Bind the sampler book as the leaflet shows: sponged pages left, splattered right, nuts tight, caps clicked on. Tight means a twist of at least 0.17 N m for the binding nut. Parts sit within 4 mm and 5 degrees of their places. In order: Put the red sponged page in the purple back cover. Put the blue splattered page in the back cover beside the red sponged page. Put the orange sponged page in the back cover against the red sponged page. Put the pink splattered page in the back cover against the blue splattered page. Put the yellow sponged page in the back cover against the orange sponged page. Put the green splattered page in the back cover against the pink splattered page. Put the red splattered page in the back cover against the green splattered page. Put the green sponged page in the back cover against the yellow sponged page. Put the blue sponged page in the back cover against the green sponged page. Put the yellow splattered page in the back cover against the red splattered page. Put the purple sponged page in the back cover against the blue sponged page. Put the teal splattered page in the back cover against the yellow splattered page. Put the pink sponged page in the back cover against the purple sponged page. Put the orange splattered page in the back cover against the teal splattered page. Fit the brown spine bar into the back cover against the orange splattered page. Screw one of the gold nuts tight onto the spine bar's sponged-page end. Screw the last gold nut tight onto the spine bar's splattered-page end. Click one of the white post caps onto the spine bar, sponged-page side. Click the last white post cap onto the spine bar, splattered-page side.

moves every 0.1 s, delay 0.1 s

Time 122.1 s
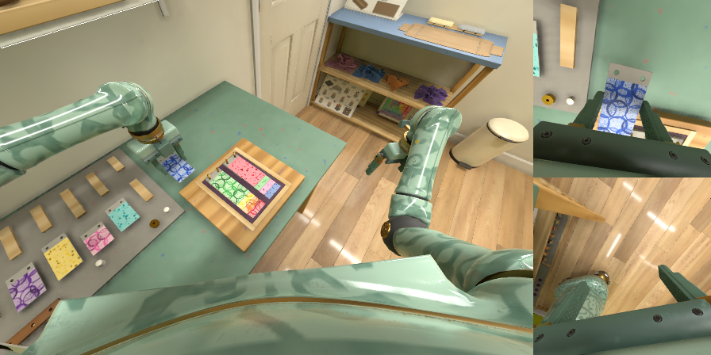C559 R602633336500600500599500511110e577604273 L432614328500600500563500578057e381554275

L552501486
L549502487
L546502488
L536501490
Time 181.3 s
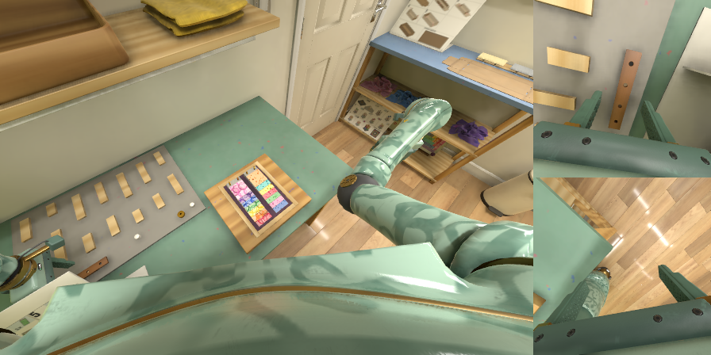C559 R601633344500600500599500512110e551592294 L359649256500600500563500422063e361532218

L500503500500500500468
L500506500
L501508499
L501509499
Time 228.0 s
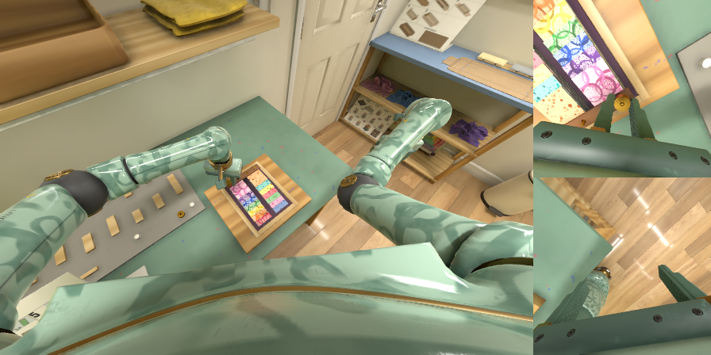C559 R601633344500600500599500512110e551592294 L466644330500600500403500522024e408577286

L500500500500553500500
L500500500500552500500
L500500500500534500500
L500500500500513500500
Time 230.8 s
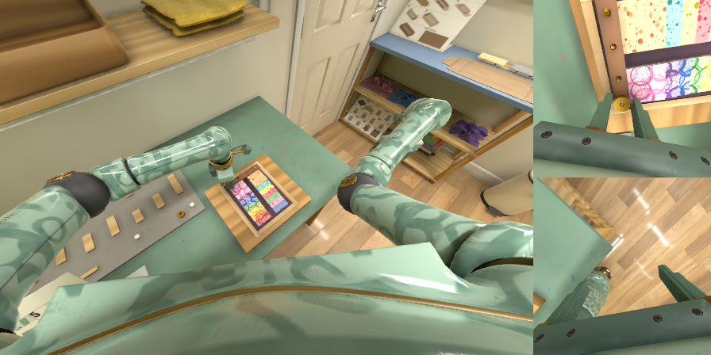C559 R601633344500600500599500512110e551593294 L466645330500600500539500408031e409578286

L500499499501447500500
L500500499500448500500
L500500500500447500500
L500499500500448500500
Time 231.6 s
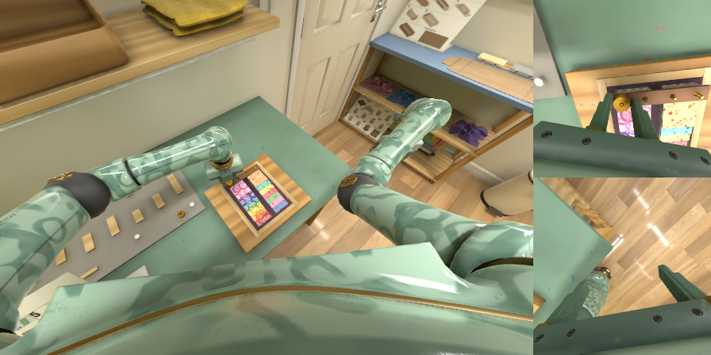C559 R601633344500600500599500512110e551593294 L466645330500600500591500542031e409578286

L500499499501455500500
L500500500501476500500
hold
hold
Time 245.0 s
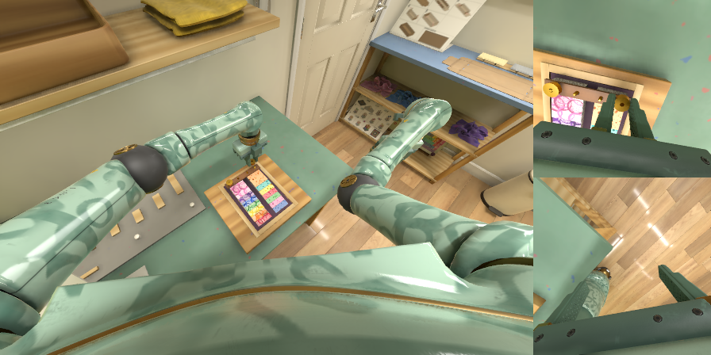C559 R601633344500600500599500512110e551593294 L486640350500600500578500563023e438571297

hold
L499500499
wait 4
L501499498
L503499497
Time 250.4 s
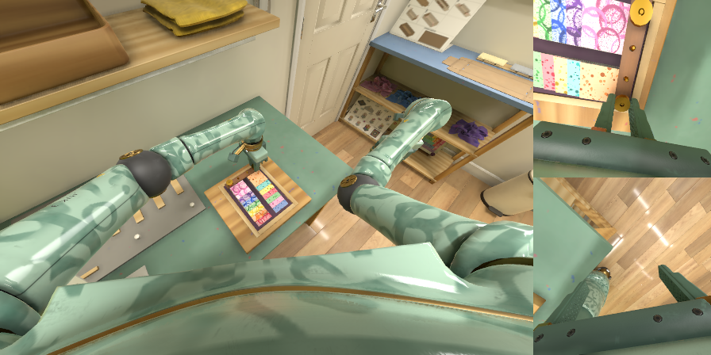C559 R601633344500600500599500512110e551592294 L488644348500600500442500581023e439574296

L500500500500500500510
L500500500500500500508
hold
L500500499
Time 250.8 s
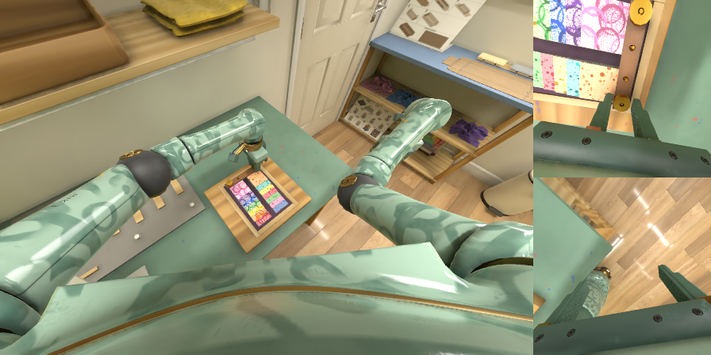C559 R601633344500600500599500512110e551592294 L488644348500600500442500581030e440574296

L500500499500498500500
L500500499500480500500
L500500500501459500500e499497501
L500499500501449500500
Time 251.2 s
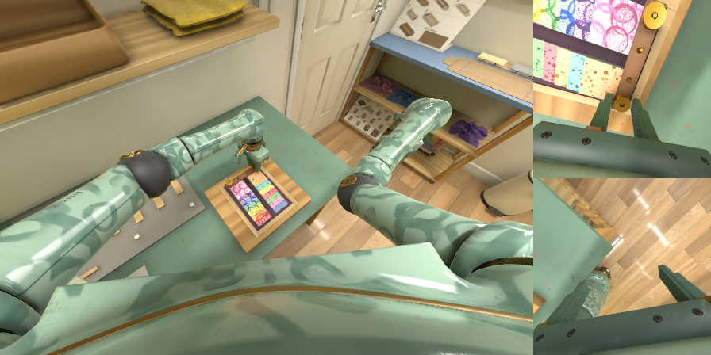C559 R601633344500600500599500512110e551592294 L488644347500600500426500567031e440574295

L500499500500447500500
L500500499500447499500
L500499499501448500500
L499499500501448500500
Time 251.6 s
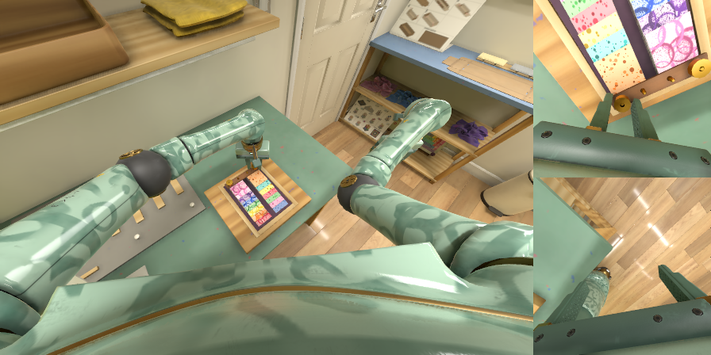C559 R601633344500600500599500512110e551593294 L488644347500600500400500493031e439574296

L500500500500447500500
L500500499500447500500e500498501
L500500499500447500500
L500499500500447500500
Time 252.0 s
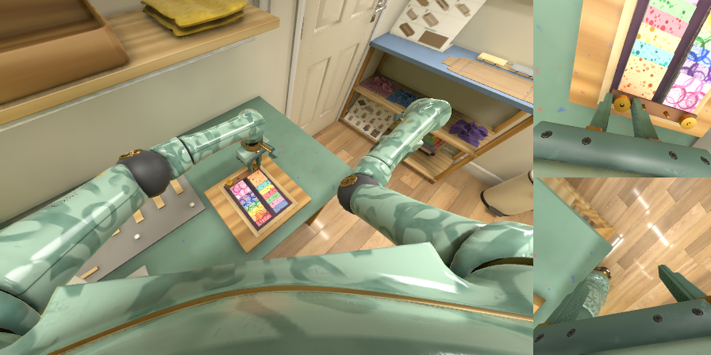C559 R601633344500600500599500512110e551593294 L488644347500600500428500430031e439574296

L500499500500447500500
L500499499501447500500
L500500499501448500500
L499500500500448500500
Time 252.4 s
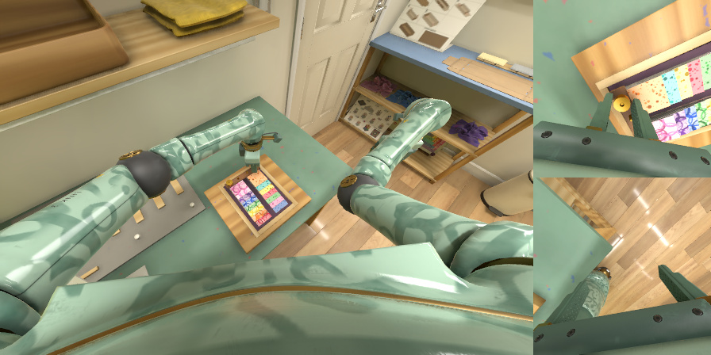C559 R601633344500600500599500512110e551593294 L488644347500600500511500401031e439574295

L500500500500447500500e500497501
L500499499500447500500
L500499499500448500500
L500499500501448500500
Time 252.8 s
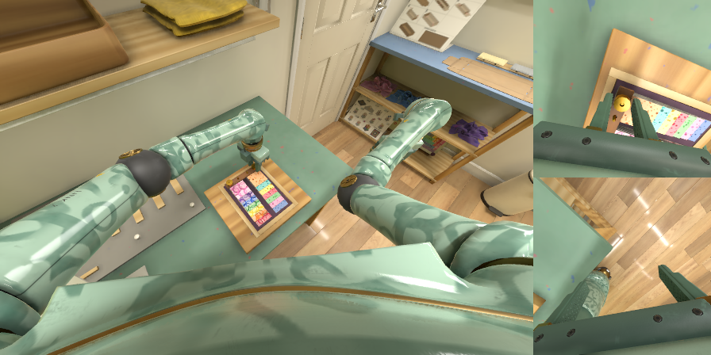C559 R601633344500600500599500512110e551593294 L488644347500600500579500439031e439573296

L500500500501447500500
L500500499500447499500
L500500499500447499500
L500499500501447500500
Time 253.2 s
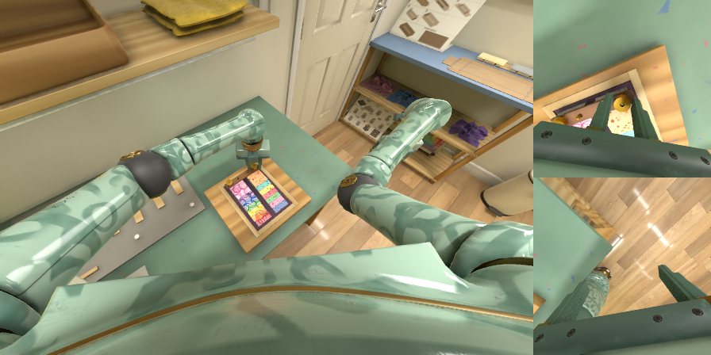C559 R601633344500600500599500512110e551592294 L488644347500600500599500515031e440574295

L500499500501447500500e499498501
L500500499500448500500
L500500499500450500500
L500500499500467500500
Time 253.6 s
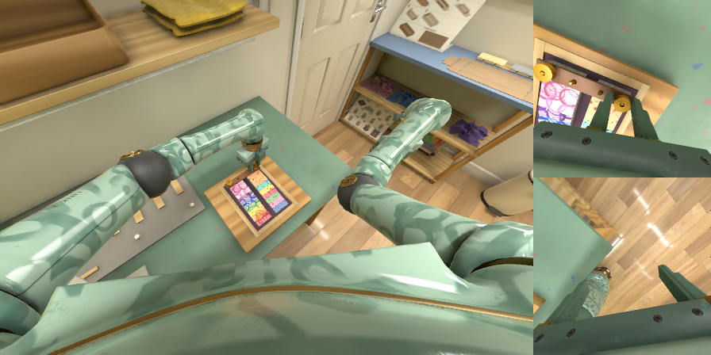C559 R601633344500600500599500512110e551592294 L488644347500600500558501581031e440574296

L500499500
hold
hold
L500499499501500500470
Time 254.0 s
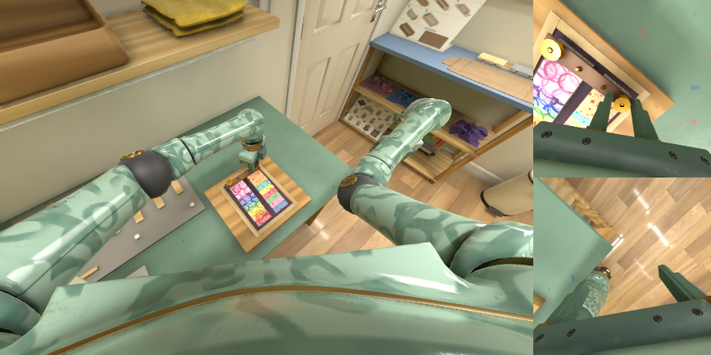C559 R601633344500600500599500512110e551593294 L488644348500600499541501591030e440574295

hold
hold
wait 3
L500499500500503500500
L500499500500520500500
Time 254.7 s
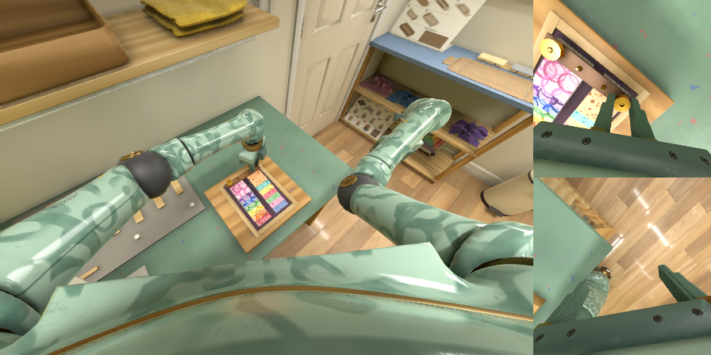C559 R601633344500600500599500512110e551592294 L488644347500600500541500591024e439574295

L500499500500541500500
L500499500499551500500
L500499499499552500500
L500499499500553500500
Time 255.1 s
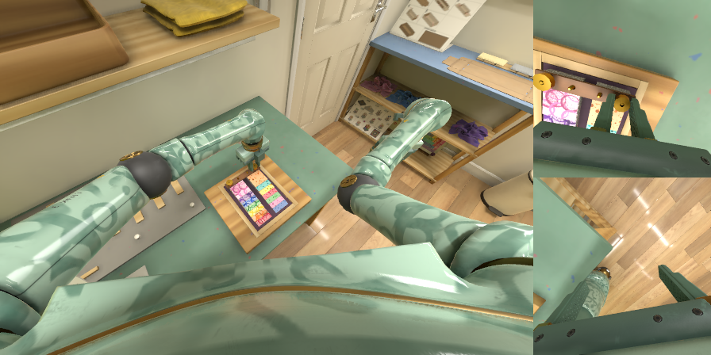C559 R601633344500600500599500512110e551593294 L488644348500600500581500559024e440574295

L500499499500553500500e499497502
L499499499499553501500
L499499499499553501500
L500499500500552500500
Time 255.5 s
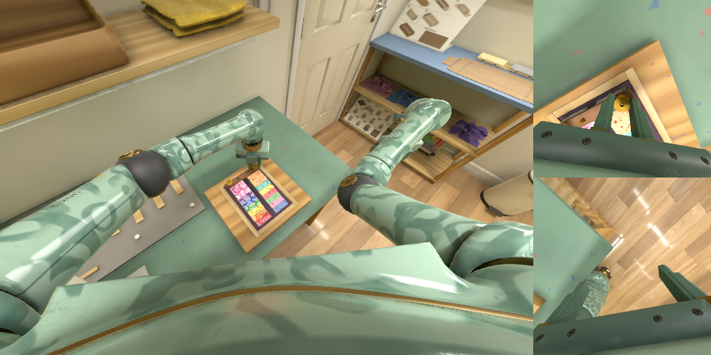C559 R601633344500600500599500512110e551593294 L488644348500600500599500483024e439574296

L500499500500552500500
L500499500500553500500
L500499500500553500500
L500499500500553501500
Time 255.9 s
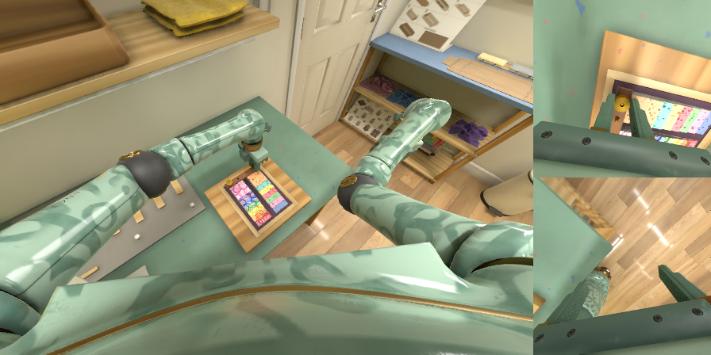C559 R601633344500600500599500512110e551593294 L488644348500600500564500423024e439574295

L500499500500553501500
L500499500500553500500
L500499500499552500500e499496502
L500499500499552500500
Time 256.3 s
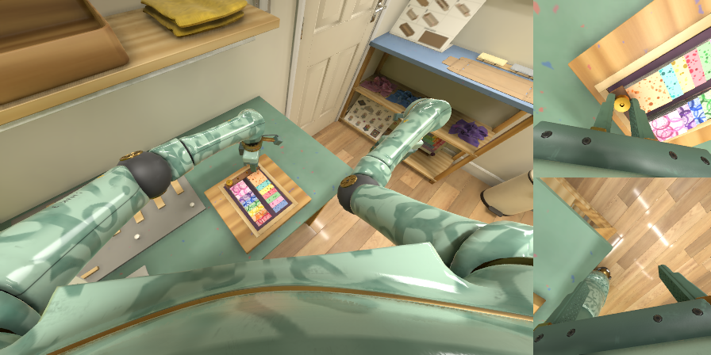C559 R601633344500600500599500512110e551593294 L488644348500600500479500402024e439574295

L500499499500553500500
L500499499500553500500
L500499500500553500500
L500499500500552500500
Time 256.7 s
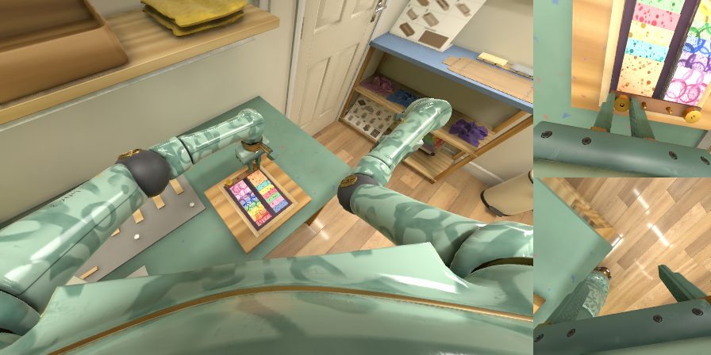C559 R601633344500600500599500512110e551592294 L488644347500600500415500447024e439573296

L500499500500553500500
L500499500500553500500
L500499500500553500500
L500499499500553500500
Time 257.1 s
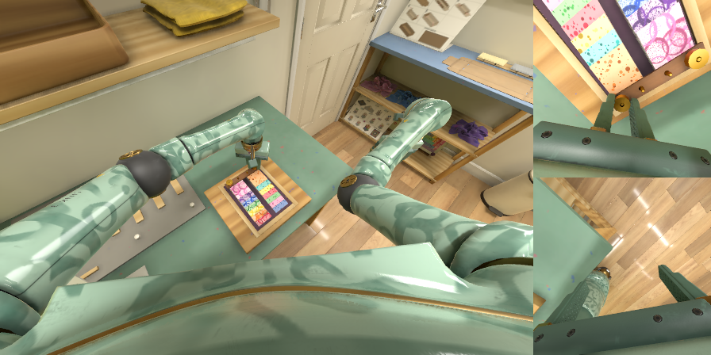C559 R601633344500600500599500512110e551593294 L488644348500600500403500524024e439574295

L500498499500550500500e499497502
L500499499500533501500
hold
L500498500500502500500
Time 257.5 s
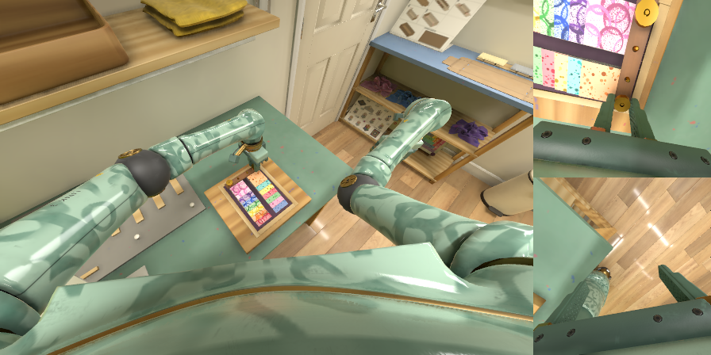C559 R601633344500600500599500512110e551592294 L488645347500600500440500580024e439573296

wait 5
L500498500
hold
hold
L500498500500500500510
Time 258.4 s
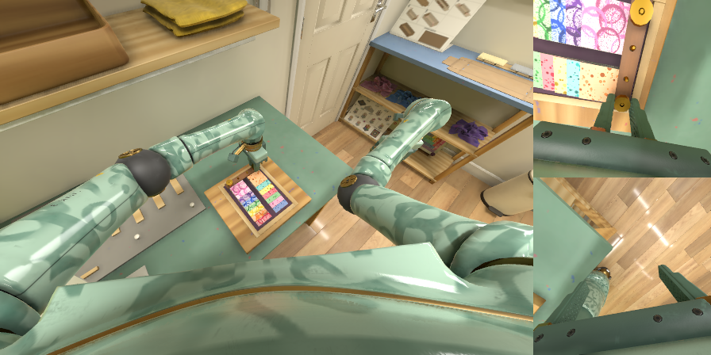C559 R601633344500600500599500512110e551593294 L488644347500600500441500581024e439573296

L500498500500500500507
hold
hold
L500500499500490500500
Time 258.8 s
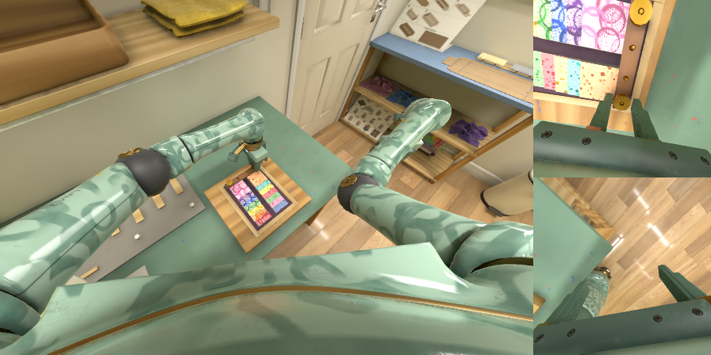C559 R601633344500600500599500512110e551593294 L488644348500600500441500581031e439573296

L500500499500469500500
L500499500500453500500
L500499500501447500500
L500500499501447500500
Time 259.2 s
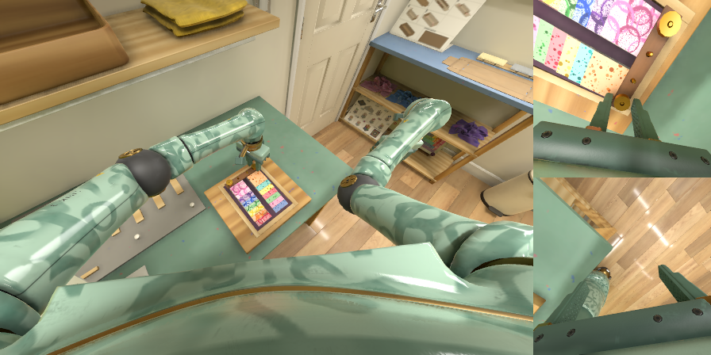C559 R601633344500600500599500512110e551593294 L488644348500600500420500559031e439573296

L500500499500447500500
L500500499500447500500e500498502
L500500499500447500500
L500499500501447500500
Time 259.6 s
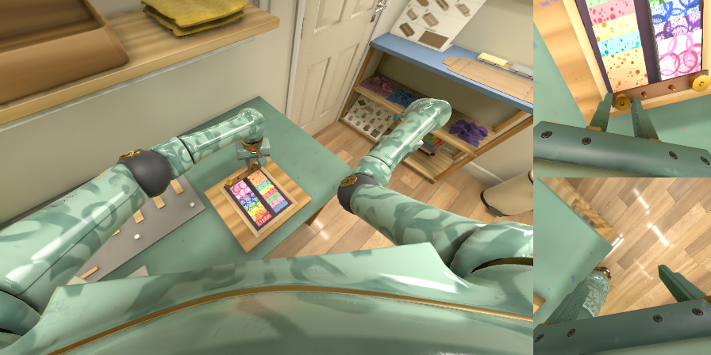C559 R601633344500600500599500512110e551593294 L488644348500600500404500473031e439573296

L500499500501447500500
L500499500500448500500
L500500499500447500500
L500500499500447500500
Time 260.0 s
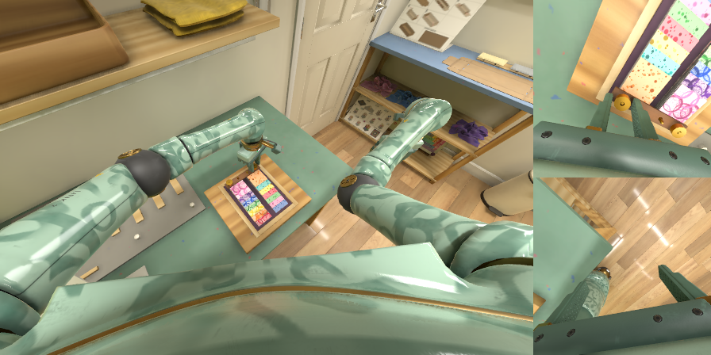C559 R601633344500600500599500512110e551592294 L488644348500600500453500412031e439573296

L500500500500448500500e500498500
L500499500501448500500
L500499499501447500500
L499499499500447500500
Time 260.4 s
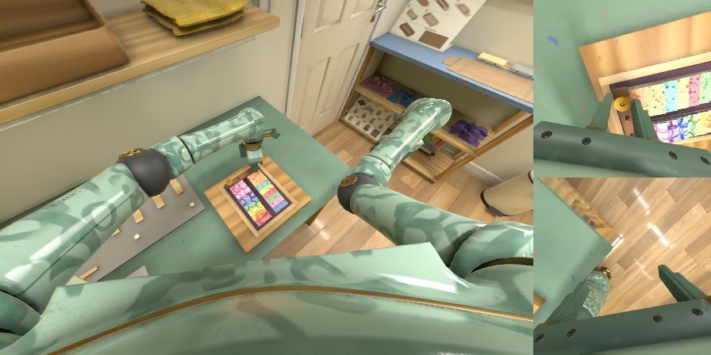C559 R601633344500600500599500512110e551592294 L488644348500600500531500405031e439573296

L499500500500447499500
L500500500500447499500
L500500499500448500500e500497501
L501499499500447500500
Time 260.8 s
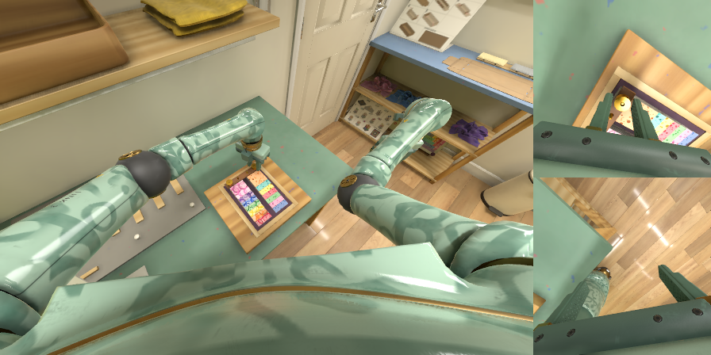C559 R601633344500600500599500512110e551592294 L488644348500600500590500457031e439574295

L500499500501447500500
L500499500501448500500
L500500499500447500500
L500500499500447500500
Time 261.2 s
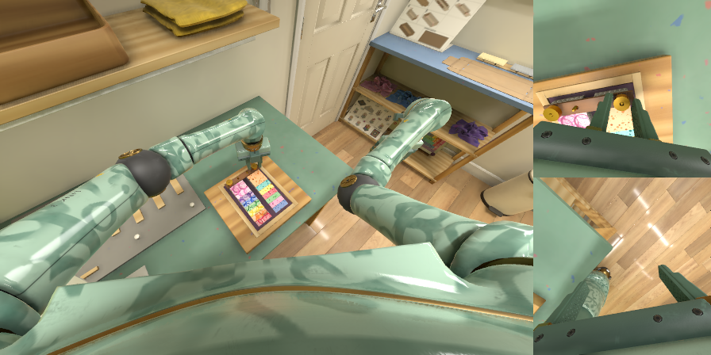C559 R601633344500600500599500512110e551593294 L488644348500600500594500534031e439573296

L500499499501447500500
L500499499501457500500
L500500500500479500500
L500500500
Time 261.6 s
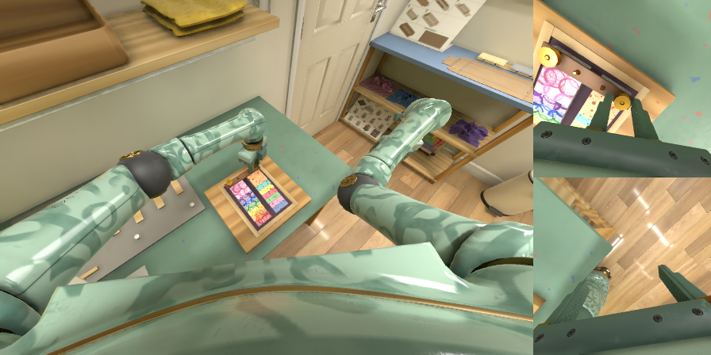C559 R601633344500600500599500512110e551593294 L488644347500600500551500586031e439574295

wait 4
L500500499
hold
hold
L499500500
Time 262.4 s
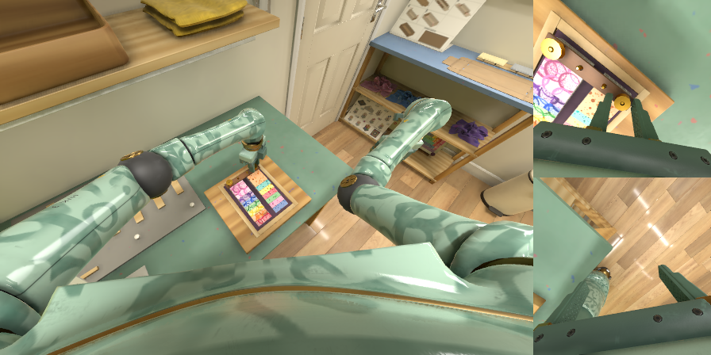C559 R601633344500600500599500512110e551593294 L488644347500600500541500591031e440574295

hold
L500500499500499500469
hold
hold
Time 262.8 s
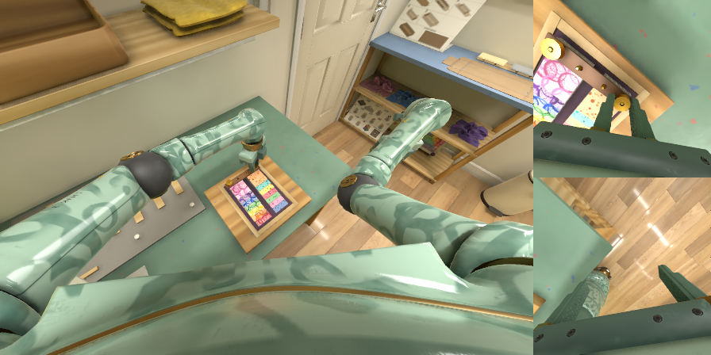C559 R601633344500600500599500512110e551592294 L488644347500600500541500591024e440574295

L500500500
hold
hold
L500500500500503500500
L500500500500520500500e498497502
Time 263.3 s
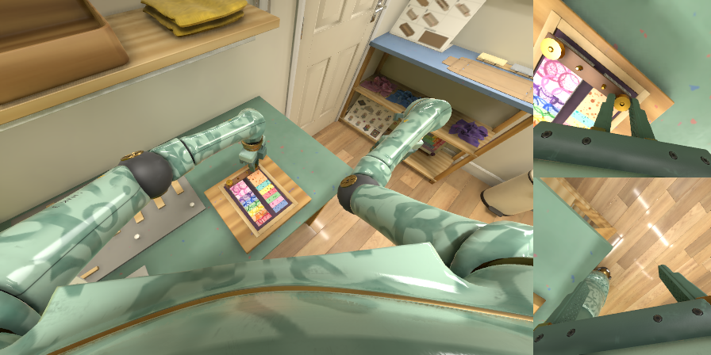C559 R601633344500600500599500512110e551593294 L488644348500600500541500591024e440574295

L500500500500541500500
L500500500500551500500
L500500500499552500500
L500500500499552500500
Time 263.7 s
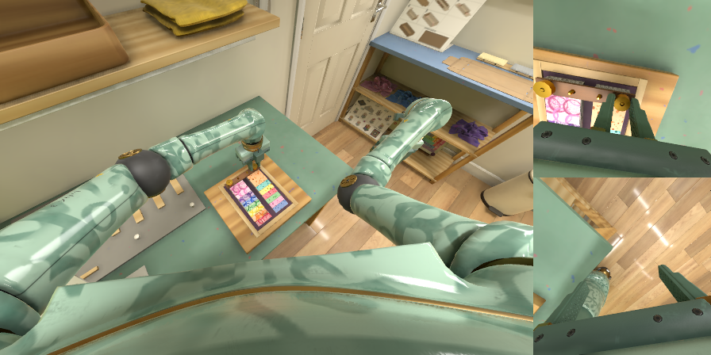C559 R601633344500600500599500512110e551592294 L488644348500600500586500551024e439573296

L500500500500553500500
L500500500500553500500
L500500500500552500500
L500500500500553500500
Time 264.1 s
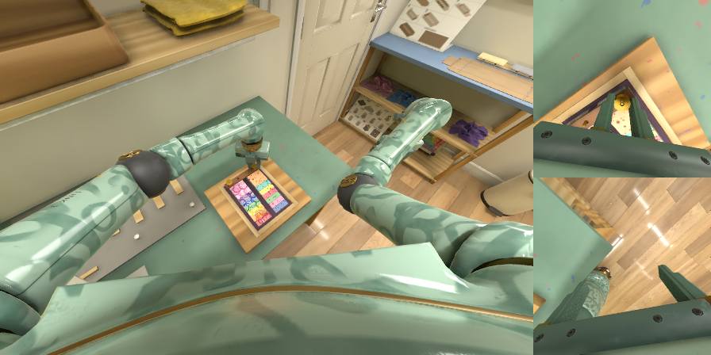C559 R601633344500600500599500512110e551592294 L488644348500600500597500474024e439574296

L500500500500553501500e501497501
L500500500500553501500
L500500500500553501500
L500500500500553500500
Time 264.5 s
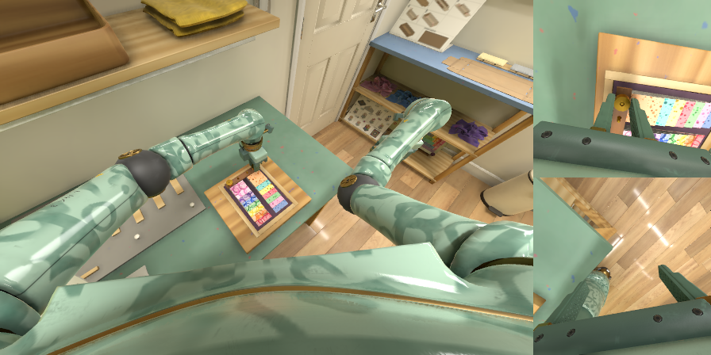C559 R601633344500600500599500512110e551593294 L488644348500600500557500418024e439573296

L500500500499553500500
L500500500500552501500
L500500500500553500500
L500500500500553500500
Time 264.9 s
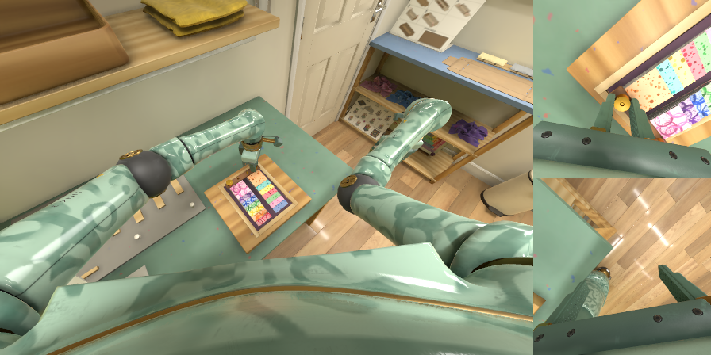C559 R601633344500600500599500512110e551593294 L488644348500600500470500405024e439574296

L500500500500552500500
L500500500500553500500e499497502
L500500500500553500500
L500500500500553500500
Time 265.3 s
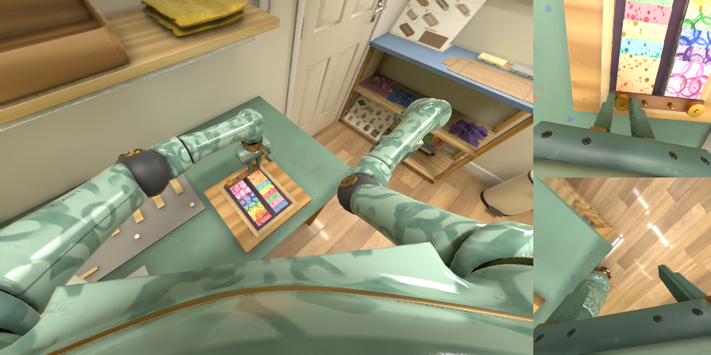C559 R601633344500600500599500512110e551593294 L488644348500600500410500456024e439573296

L500500500500553501500
L500499500500552501500
L500499500499552500500
L500499500499553500500
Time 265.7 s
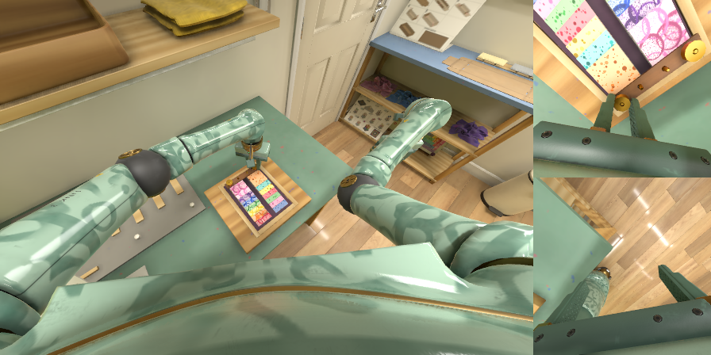C559 R601633344500600500599500512110e551593294 L488644347500600500406500534024e439573296

L500499500500550500500
L500499500500533500500
hold
L500499499501502500500
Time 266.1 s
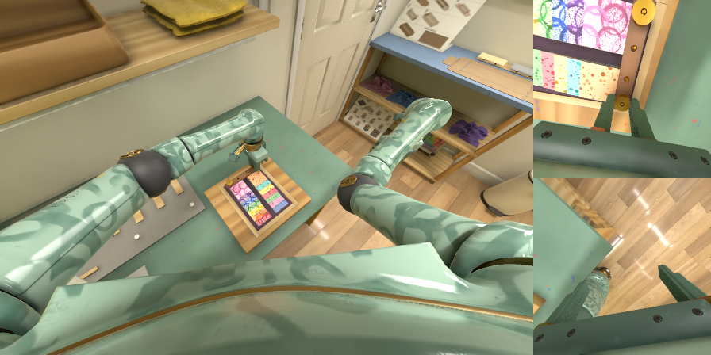C559 R601633344500600500599500512110e551592294 L488644348500600499441500581024e440574296

hold
L500499499500500500500
hold
L500499499500500500510
